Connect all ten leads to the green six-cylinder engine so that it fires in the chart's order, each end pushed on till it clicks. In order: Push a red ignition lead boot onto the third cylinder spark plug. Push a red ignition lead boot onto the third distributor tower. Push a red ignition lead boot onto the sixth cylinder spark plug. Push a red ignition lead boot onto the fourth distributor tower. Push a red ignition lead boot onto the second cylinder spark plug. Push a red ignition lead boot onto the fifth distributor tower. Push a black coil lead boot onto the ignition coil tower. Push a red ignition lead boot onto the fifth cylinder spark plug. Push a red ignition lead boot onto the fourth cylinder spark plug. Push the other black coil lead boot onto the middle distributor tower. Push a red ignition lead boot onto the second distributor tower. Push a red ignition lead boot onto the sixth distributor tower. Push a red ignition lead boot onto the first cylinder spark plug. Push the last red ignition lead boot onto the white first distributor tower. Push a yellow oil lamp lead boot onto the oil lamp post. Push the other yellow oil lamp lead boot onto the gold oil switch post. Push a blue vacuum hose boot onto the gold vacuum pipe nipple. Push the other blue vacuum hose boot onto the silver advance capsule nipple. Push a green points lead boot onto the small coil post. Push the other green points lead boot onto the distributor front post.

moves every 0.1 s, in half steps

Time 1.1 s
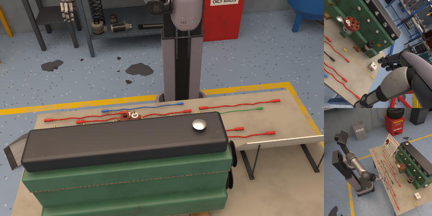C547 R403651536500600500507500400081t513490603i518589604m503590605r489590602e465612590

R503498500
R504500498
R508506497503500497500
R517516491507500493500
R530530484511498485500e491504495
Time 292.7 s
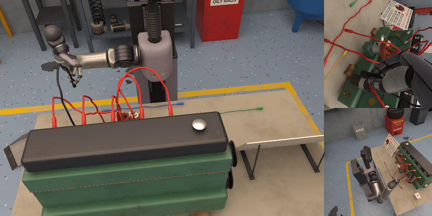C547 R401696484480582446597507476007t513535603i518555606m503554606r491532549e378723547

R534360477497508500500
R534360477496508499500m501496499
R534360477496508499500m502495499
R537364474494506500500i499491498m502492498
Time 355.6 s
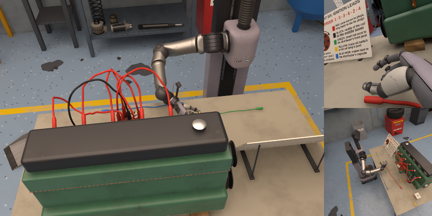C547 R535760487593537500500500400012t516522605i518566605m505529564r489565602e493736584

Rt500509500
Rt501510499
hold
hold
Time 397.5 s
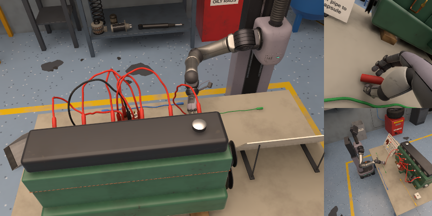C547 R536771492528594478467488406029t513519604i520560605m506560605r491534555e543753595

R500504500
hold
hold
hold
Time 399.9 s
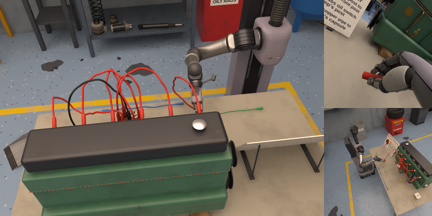C547 R540756490518595474481477404008t513534604i518554606m502554606r491532549e540750592

R542412484483466536500
R543410482485466538500
R542412484486466539500
R542412484486466539500e481464461
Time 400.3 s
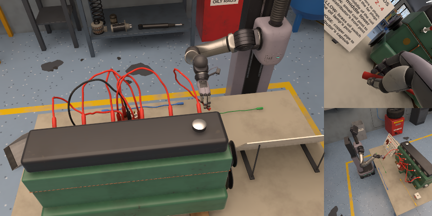C547 R545743487505595468503468405008t513533604i518554606m502553605r491532549e537745588

R542412484486466539500e483462460
R540412483489466539500e482454454
R540412483491466540500
R540412483492466541500
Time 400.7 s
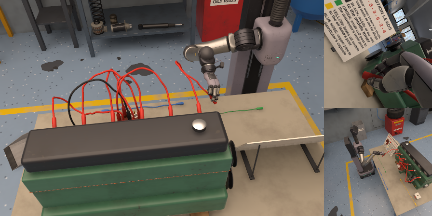C547 R551729484491592462527466410007t513533605i518554606m502553605r491532549e534738581

R542412484492468541500
R542412484495468541500
R542416484495470538500
R531438487497478530500
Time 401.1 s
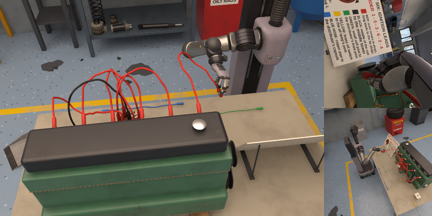C547 R557716482478588457549471418007t514533605i517554606m502553605r491532549e532727574

hold
hold
R503494500
hold
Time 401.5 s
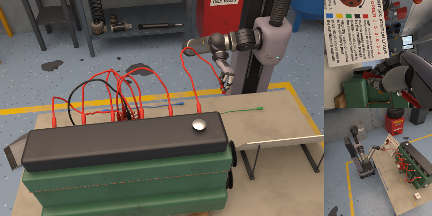C547 R559712481474585455556475421007t514533605i517554606m502553605r491532549e532723572

hold
hold
hold
hold
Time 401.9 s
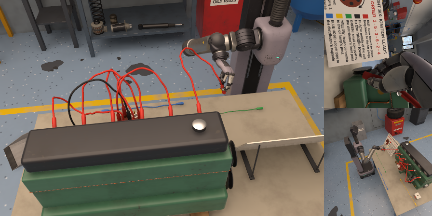C547 R559711481474585455556475421007t514533605i517554606m502553605r491532549e532723572

hold
B500496500
B500488500
B500477500
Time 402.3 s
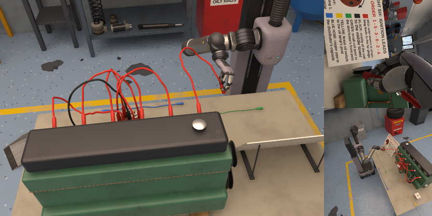C547 R557711481474585455556475421007t514533605i518554606m502553605r491532549e530723572

B500467500
B500457500
B500449500
B500441499
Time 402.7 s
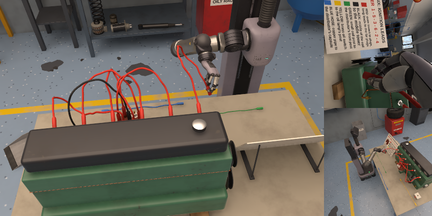C547 R541711479474585455556475421007t514533605i518554606m502553605r491532549e513723570

B500436499
B500431500
B500429500
B500428500
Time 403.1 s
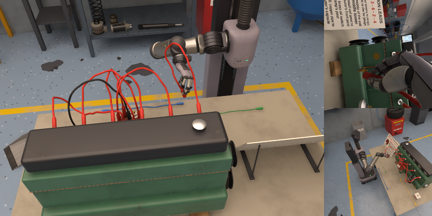C547 R513711477474585455556475421007t514533605i518554606m502552605r491532549e486723568

B500429499
B500430500
B500434500
B500440500
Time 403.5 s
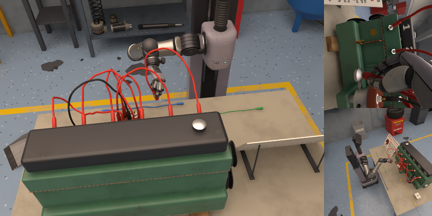C547 R484711474474585455556475421007t514533605i518554606m502552605r491532549e457723565

B500447499
B500454499
B500463500
B500474500
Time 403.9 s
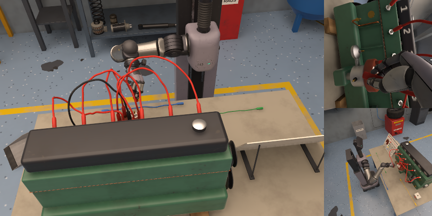C547 R464711472474585455555475421007t514533605i518554606m502552605r491532549e438723563

B500484500
hold
hold
hold
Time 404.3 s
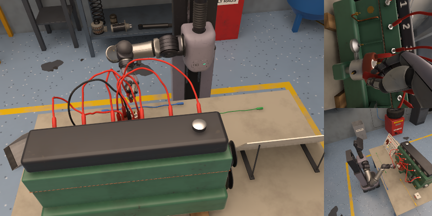C547 R460711472474585455555475421007t513533605i518554606m502552605r491532549e434723563

hold
hold
R507488474501492514500
R517474448500482527500
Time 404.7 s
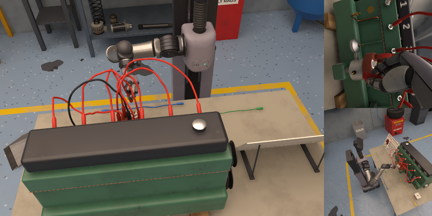C547 R460711471474585455556475421007t513533605i518554606m502552605r491532549e434723563

R525464425500474538500
R527460417501472544500
R527460414502472545500
R526460418501474544500
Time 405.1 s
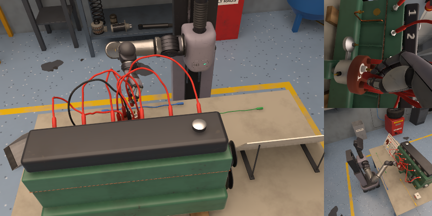C547 R463705459463579451570490430007t513533605i518554606m502552605r491532549e436709554

R521470438501480531500
R514482464499488518500
R506492487
hold
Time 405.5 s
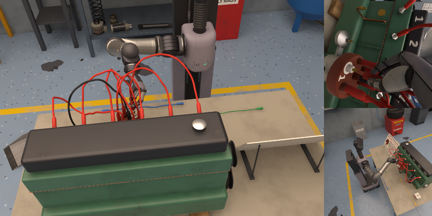C547 R466702452457574448577500436007t513533605i518553606m502552605r491532549e439701548

hold
hold
hold
hold
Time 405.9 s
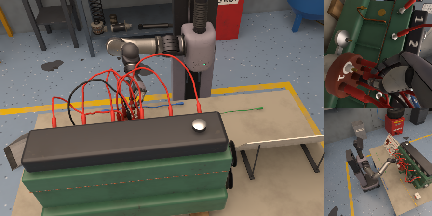C547 R466702451457573448577500436007t513533605i518553606m502552605r491532549e439701548

hold
hold
hold
hold
